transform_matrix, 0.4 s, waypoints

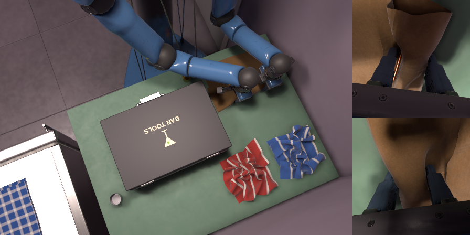R 392 173 22, -5 0 -100, -100 -2 5, 48. L 388 304 16, -2 0 -100, 100 2 -2, 46. Base. Camera 674 -210 1339, -21 8 -97, 37 93 0
right matrix: 0.020 -0.999 -0.046 0.392 -1.000 -0.020 -0.002 0.173 0.001 0.046 -0.999 0.022; gripper: 0.048
left matrix: -0.015 1.000 -0.025 0.388 1.000 0.015 0.003 0.304 0.003 -0.025 -1.000 0.016; gripper: 0.046
base: 0.000 0.000 0.000

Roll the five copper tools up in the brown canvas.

right matrix: 0.019 -0.999 -0.047 0.394 -1.000 -0.019 -0.003 0.174 0.002 0.047 -0.999 0.022; gripper: 0.044
left matrix: -0.015 1.000 -0.025 0.389 1.000 0.015 0.003 0.304 0.003 -0.025 -1.000 0.016; gripper: 0.042
